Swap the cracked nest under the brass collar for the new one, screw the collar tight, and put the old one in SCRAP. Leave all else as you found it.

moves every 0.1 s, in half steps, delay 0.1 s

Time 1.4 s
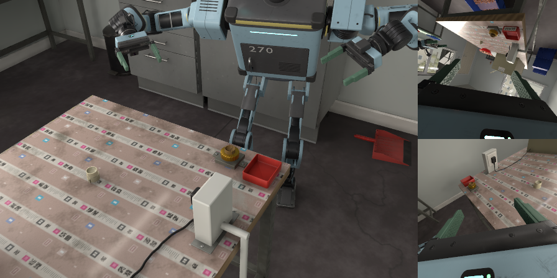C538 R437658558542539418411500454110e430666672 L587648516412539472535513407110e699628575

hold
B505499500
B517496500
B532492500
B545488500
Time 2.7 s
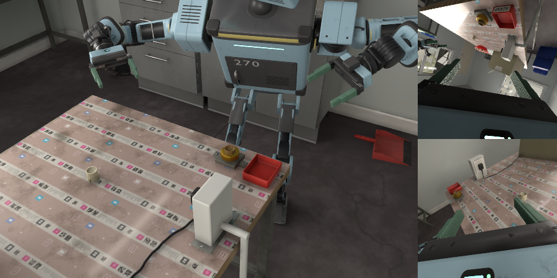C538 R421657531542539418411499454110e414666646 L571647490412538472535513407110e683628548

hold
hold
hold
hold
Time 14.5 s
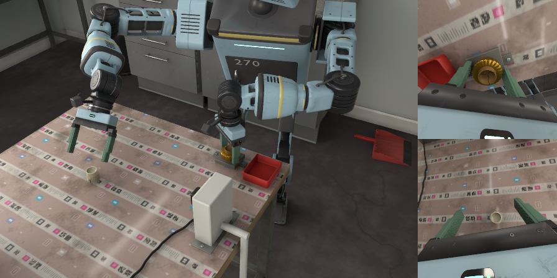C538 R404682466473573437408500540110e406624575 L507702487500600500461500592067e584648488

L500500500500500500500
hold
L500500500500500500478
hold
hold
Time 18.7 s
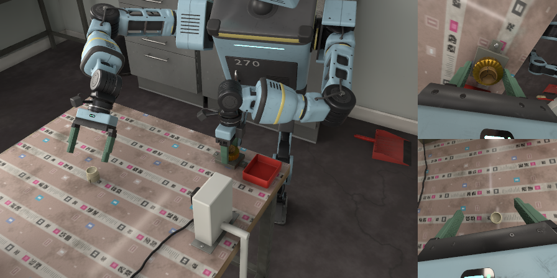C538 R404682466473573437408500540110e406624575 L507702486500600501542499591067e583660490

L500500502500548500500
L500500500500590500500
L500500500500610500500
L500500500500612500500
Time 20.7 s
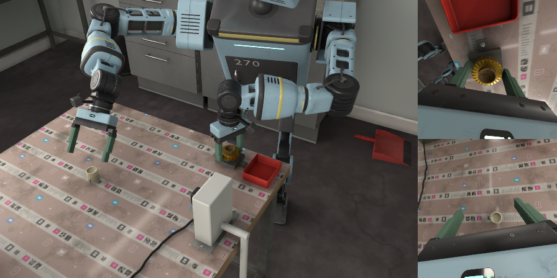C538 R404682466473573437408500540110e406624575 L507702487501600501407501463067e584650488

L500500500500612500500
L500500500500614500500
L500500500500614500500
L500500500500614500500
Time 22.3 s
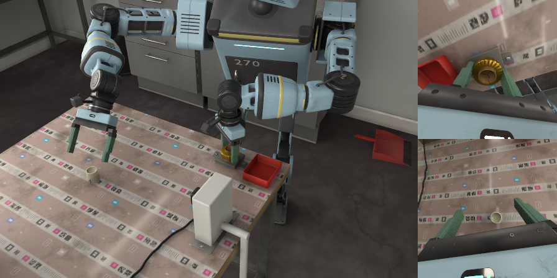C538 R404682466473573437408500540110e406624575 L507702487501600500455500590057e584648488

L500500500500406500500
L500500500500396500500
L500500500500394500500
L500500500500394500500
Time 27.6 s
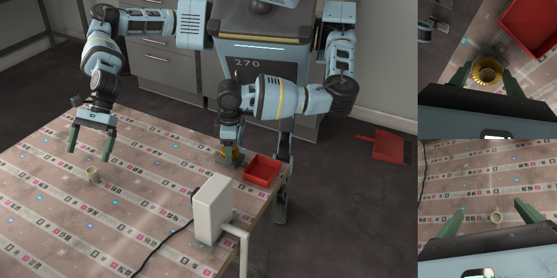C538 R404682466473573437408500540110e406624575 L507702487501600500485501401067e584651488

L500500500500498500478
hold
hold
hold
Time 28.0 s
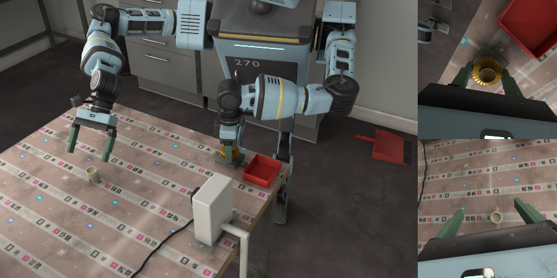C538 R404682466473573437408500540110e406624575 L507702487501600500486501401057e584651488

L500500500500494500500
L500500500500456500500
L500500500500414500500
L500502500500394500500
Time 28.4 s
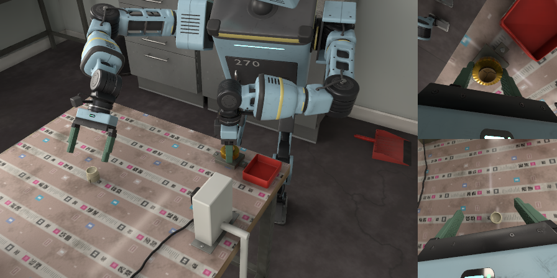C538 R404682466473573437408500540110e406624575 L507702487501600501508500400057e584652488

L500502500500390500500
L500502500500390500500
L500502500500390500500
L500502500500390500500
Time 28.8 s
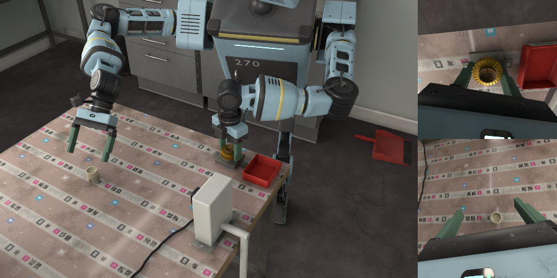C538 R404682466473573437408500540110e406624575 L507702487501600501578500437057e584654489

L500502500500390500500
L500502500500390500500
L500502500500388500500
L500502500500390500500
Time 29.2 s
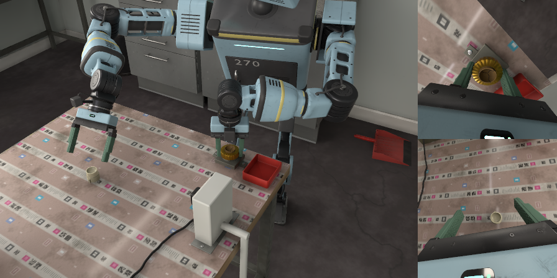C538 R404682466473573437408500540110e406624575 L507702487501600501599499513057e584657489

L500502500500390500500
L500502500500390500500
L498502500500398500500e499506502
L498502500500434500500
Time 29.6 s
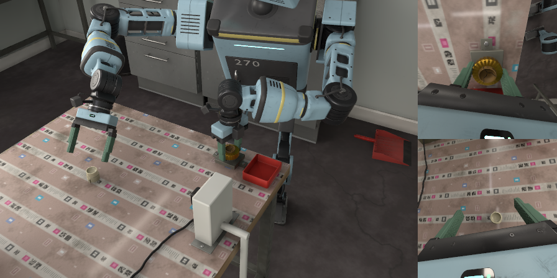C538 R404682466473573437408500540110e406624575 L508702487500600501559499581057e583659490

L500502500500476500500
hold
hold
R500500500500500500460 L500498500500484500500
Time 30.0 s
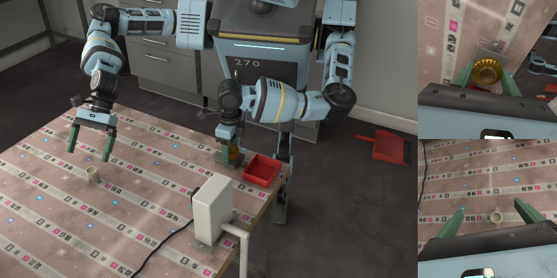C538 R404682466473573437408500540110e406624575 L507702487500600501542499591057e583659490

R500500500500500500460 L500492500500472500500
R500500500500500500460 L500476500500478500500
R500500500500500500469 L500458500
L505438497498500500500e502456491
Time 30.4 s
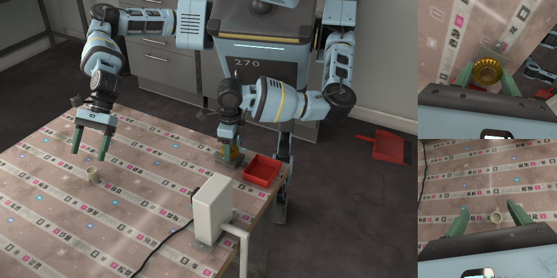C538 R404682466473573437408500540067e406624575 L507698487500600501529499596057e583657490

R504500501502498500500 L519430494495500503500
R524500505506488501500 L555444481489500513500
R549500509511474502500 L592470470484500518500
R579500512515462503500 L613486464481500523500
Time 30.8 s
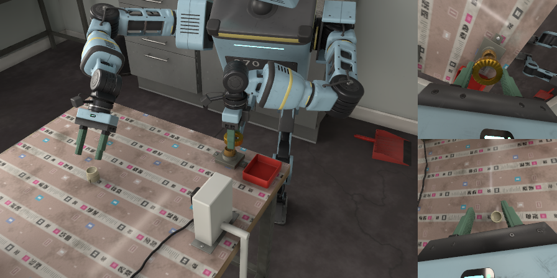C538 R407683467476575438406499534058e406623575 L515686484494600495529507595057e597652486

R599502518519452504500 L617490463477500524500
R612502521521442503500e506492490 L615492463476500522500
R618502524521438503500 L615490463476500522500
R625502526517434502500 L615490463479500523500
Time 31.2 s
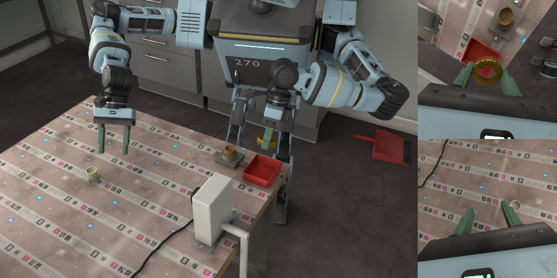C538 R428683470497583444400495497058e408621573 L540684475477595478526527593057e630655491

R627498524512432499500 L615490463479500523500e649500576
R623498525509434496500 L607490465478500521500e635490586
R621500527507434494500 L596490470480500519500e613486589
R621500527504432493500 L577492476485500514500e588484578
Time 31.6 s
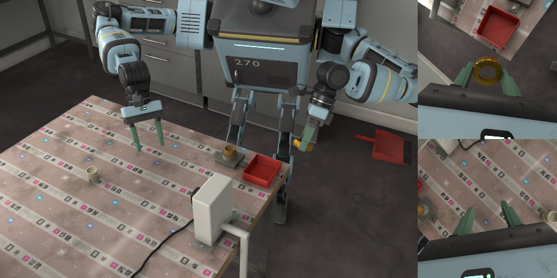C538 R455683475523587456413498450058e410621567 L563682467461585464519546587057e659654508

R623498525500432492500 L558494483488500511500
R621498525497434488500e521526456 L530498489
R621498527495436487500e521534456
R613500525492440485500
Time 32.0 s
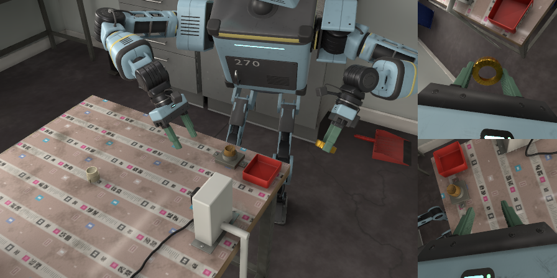C538 R482682481547584474448502415058e415626558 L573681464456579458516553583057e667652516

R602504522491448486500 L500498500
R584512517493464489500
R567522515496478493500
R550528511497488497500
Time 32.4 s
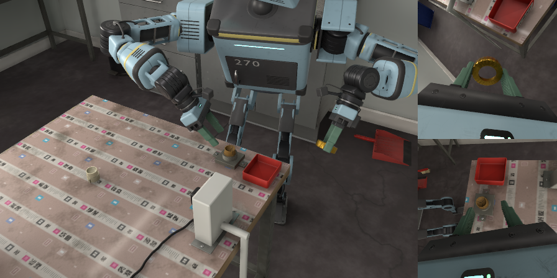C538 R502684485560579487479501402058e420631549 L573681464456580458516553583057e667652516

R539530507500494498500
R522520505
R506506501
hold
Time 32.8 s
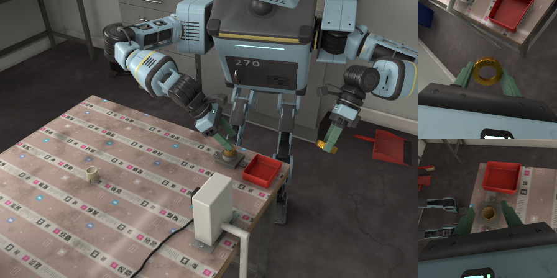C538 R509689486562578490483500401058e423632547 L573681464456580458516553583057e667652516

hold
R499518502 L500500500
R499536504e496524501
R499542502
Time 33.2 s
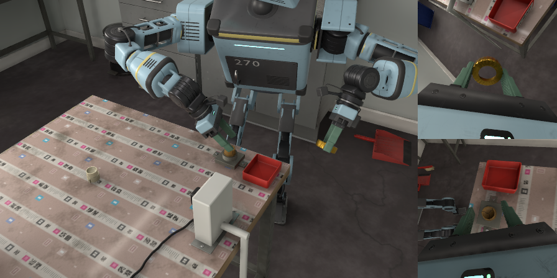C538 R509692487562578490483500401058e422635547 L573681464456580458516553583057e667652516

R498536500
R498522500
hold
R500500500
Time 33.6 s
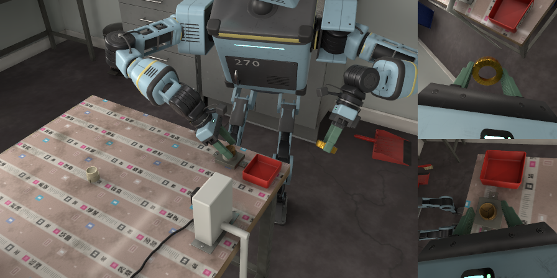C538 R509697487562578489483500402058e422637546 L573681464456580458516553583057e667652516

hold
R500500500500500500463
hold
hold
hold
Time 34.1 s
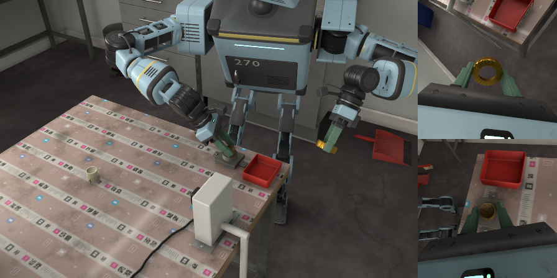C538 R509697487562578490483500401032e422637546 L573681464456580458516553583057e667652516

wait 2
R500498500
R500486500
R500474500
R500462500
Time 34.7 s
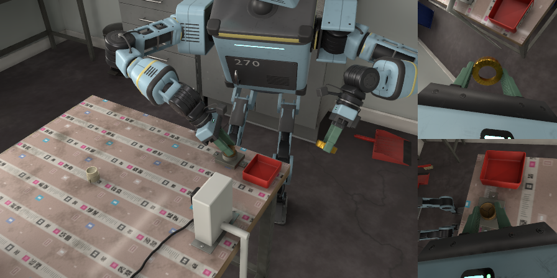C538 R509695487562578489483500402032e422636547 L573681464456580458516553583057e667652516

R500454500
R500452502
R500454502
R500472502
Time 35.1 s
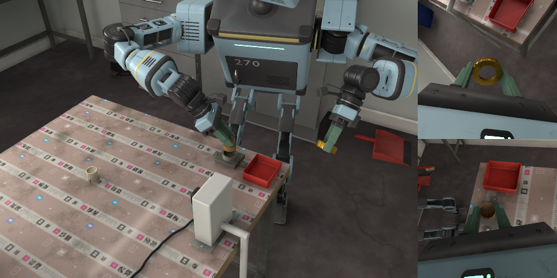C538 R509686487562578489483500402032e422630548 L573681464456580458516553583057e667652516

hold
hold
B500500501
B506500511
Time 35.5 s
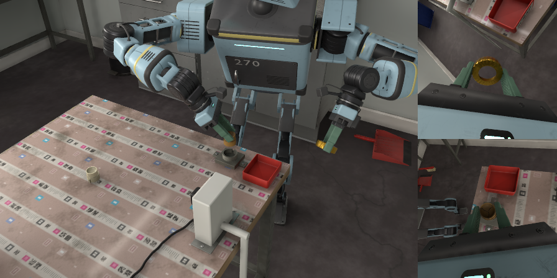C538 R509684487562578489483500402032e422630548 L573681464456580458516553584057e667652516

B517499528
B528499545
B532499551
B529499546
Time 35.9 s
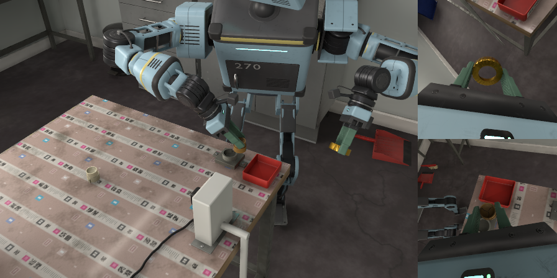C538 R520684473563578497494501400032e427630524 L586681458461580454507553585057e674652521

B520499533
L501496504498500500500 B509499515
hold
hold
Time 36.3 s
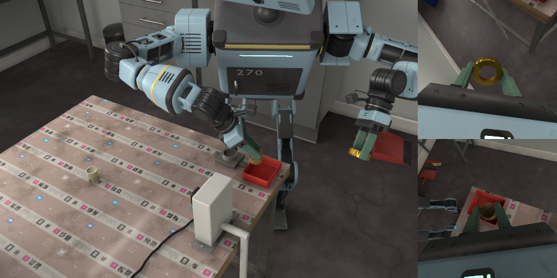C538 R526684467563578500500501400032e430630512 L594681455464579451501553585057e677652524

hold
hold
hold
L498500500
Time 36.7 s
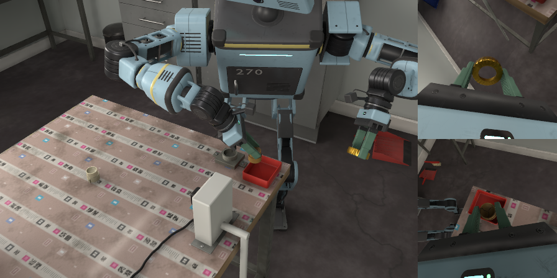C538 R526684467563578500500500400032e430630512 L593681456464579451501553585057e677652524

hold
L500500500
hold
R502502501500504500500
R509510504500514500500
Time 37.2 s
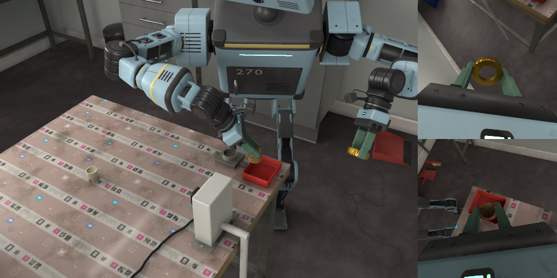C538 R526684467563578500499500400032e430630512 L593681456464579451501553585057e677652524

R516520509500526500500
R521532512498532500500
R519544512498530500500e515478494
R512550507500518500500e508506492
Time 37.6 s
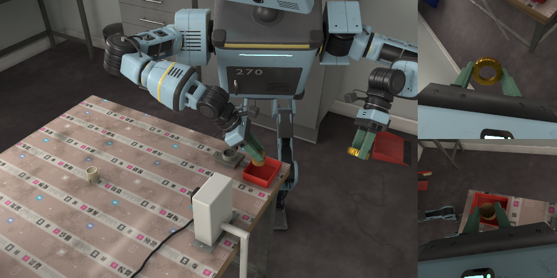C538 R530691469561578486479499402032e432625512 L593681456464579451501553585057e677652524

R503550503e502528491
R500540500e501532494
R500528500e499526496
R500512498e501512498
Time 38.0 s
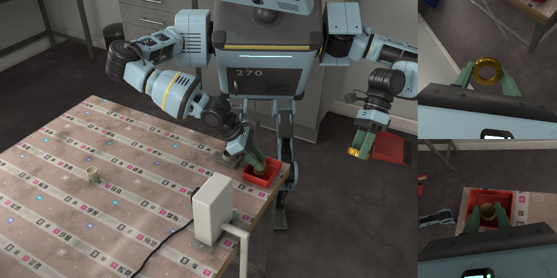C538 R531699470561578485476500403032e432631511 L593681456464579451501553585057e677652524

hold
hold
hold
R500500500500500500520
hold
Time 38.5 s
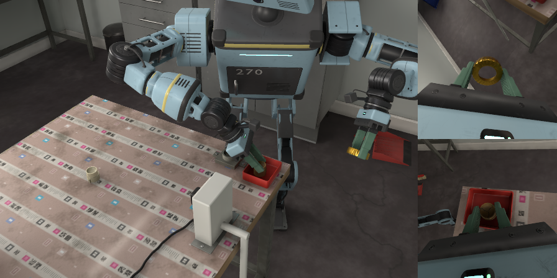C538 R531700470561578485476500403032e432631511 L593681456464579451501553585057e677652524

hold
hold
R500494500
R500472500
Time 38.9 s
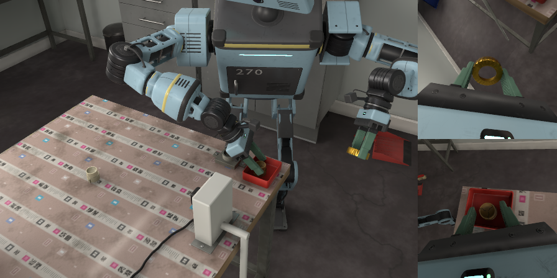C538 R531700470561578485476500403052e432631511 L593681456464579451501553585057e677652524

R494448501502504500500
R475430500507514504500
R449432500517530510500
R417456497526548516500e468448540
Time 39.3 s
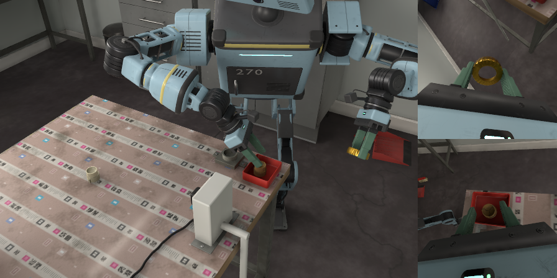C538 R527688469558580483469503405052e429621515 L593681456464579451501553585057e677652524

R390488497534562521500e467460543
R380502495536568522500e472466539
R378504496534572523500e476466538
R378504496528574522500e478468538
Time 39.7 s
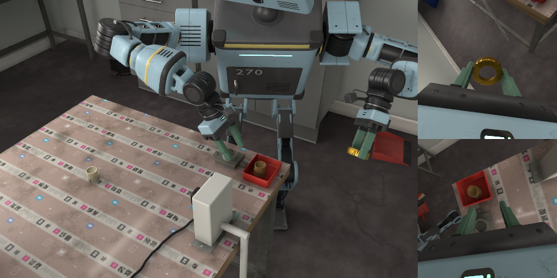C538 R504685469537591482429516431052e423614524 L593681456464579451501553585057e677652524

R376504498522576524500e483470535
R376504496518578525500e487472532
R376502496514578525500e490476527
R376502496508578525500e491480525
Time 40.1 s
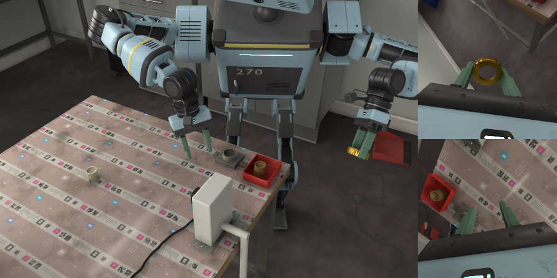C538 R478685469512598483402509483052e419608531 L593681456464579451501553585057e677652524

R373502494502580526500e491482525
R374502496498580525500e494486520
R376498496492578527500e496486517
R378498496488576527500e497490513
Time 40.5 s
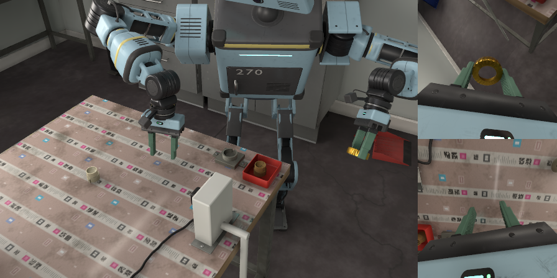C538 R451685468485598486409492540052e417605536 L593681456464579451501553585057e677652524

R376498496484576526500
R376498496477576526500
R376498496473572527500
R380498497471568527500
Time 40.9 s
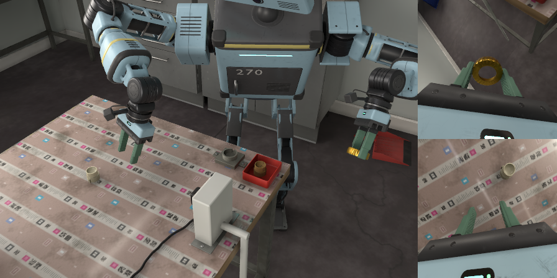C538 R425685468460591489447487584052e416604539 L593681456464579451501553585057e677652524

R386500496471562527500e495514495
R405510497476548522500e494520491
R424526499485532516500
R442534499492518508500
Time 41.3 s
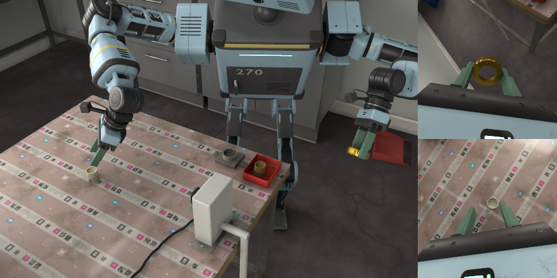C538 R403686468441580493486498599052e415608538 L593681456464579451501553585057e677652524

R459532499497506503500
R477520499
hold
hold
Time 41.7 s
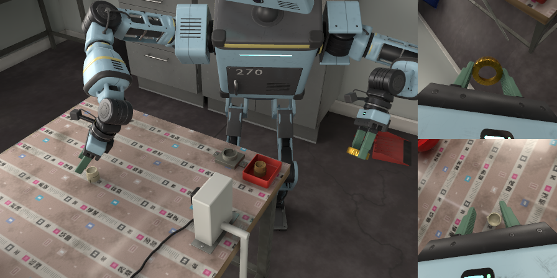C538 R396692468439579495491500600052e414610537 L593681456464579451501553585057e677652524

hold
hold
R512510506500500500508
R522518513
R522524513
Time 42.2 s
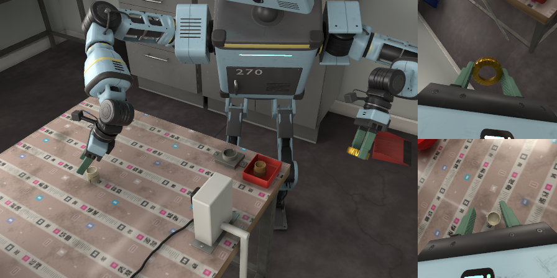C538 R398693469439579494491500600060e414610537 L593681456464579451501553585057e677652524

R517528510
R510530506
R502528501
R500518498
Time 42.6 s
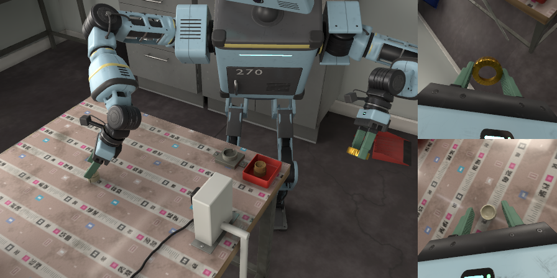C538 R400699471439579495491500600060e415612535 L593681456464579451501553585057e677652524

hold
hold
hold
R500500500500500500461
hold
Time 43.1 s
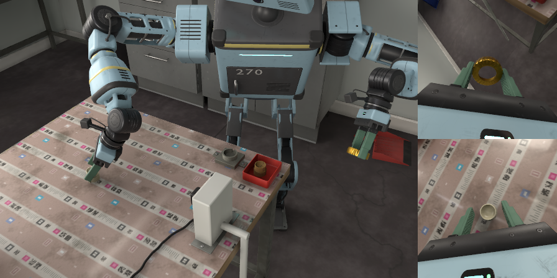C538 R400700471439579494491500600056e415613534 L593681456464579451501553585057e677652524

hold
hold
hold
hold
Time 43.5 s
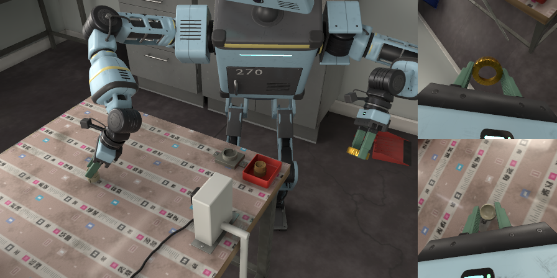C538 R400700470439579494491500600032e415613534 L593681456464579451501553585057e677652524

R500486502
R502462501
R519448504507486494500
R549450507518464488500
R572462510525446482500
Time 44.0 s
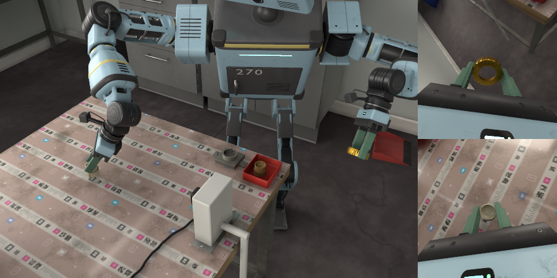C538 R403692471442581493483497599032e414608539 L593681456464579451501553585057e677652524

R587480513530436477500
R594492515533430474500
R596494515532428472500
R596492517531426472500
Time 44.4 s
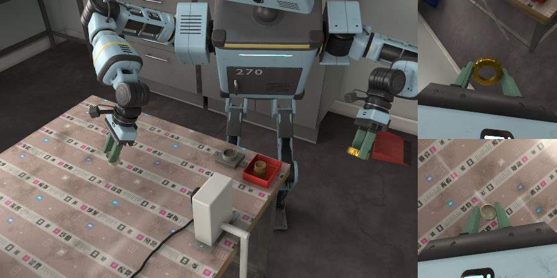C538 R422688474462592488438484577032e413605544 L593681456464579451501553585057e677652524

R596492517525426474500e493510504
R596496515517424476500
R594498515509422475500
R596498515502420475500
